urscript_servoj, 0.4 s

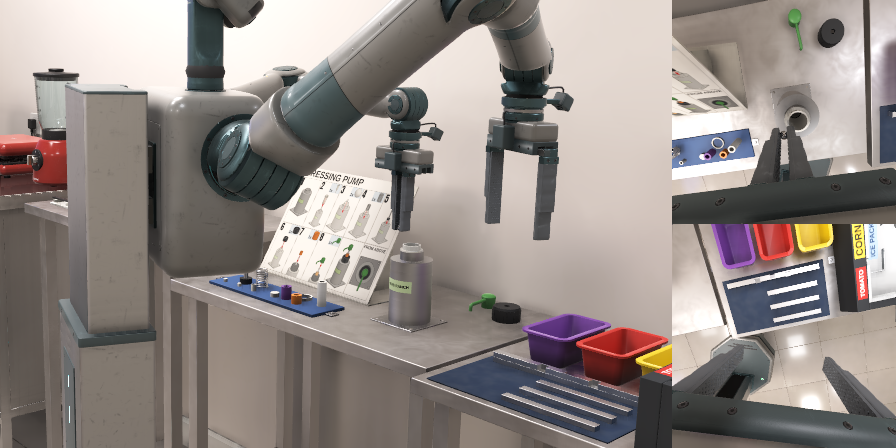R joints -27 135 33 121 -56 69 -132, 479 -313 318, 0 0 -100, 0 -100 0, 128. L joints 103 45 -98 113 -81 87 -93, 550 223 211, -1 0 -100, 33 -94 -1, 11. Torso joints 700. Base. Camera -384 -1582 602, 39 90 -19, 92 -39 3
servoj([-0.4734, 2.3540, 0.5689, 2.1063, -0.9849, 1.2034, -2.3119]) # right
rq_move(0) # right
servoj([1.7979, 0.7888, -1.7168, 1.9791, -1.4162, 1.5268, -1.6264]) # left
rq_move(233) # left
set_torso([0.700])
set_base([0.000, 0.000, 0.0000])

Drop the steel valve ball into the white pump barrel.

servoj([-0.4728, 2.3525, 0.5687, 2.1072, -0.9847, 1.2032, -2.3121]) # right
servoj([1.7498, 0.7228, -1.7283, 1.9254, -1.4619, 1.4858, -1.6145]) # left
rq_move(255) # left
set_base([0.000, 0.000, -0.0004])
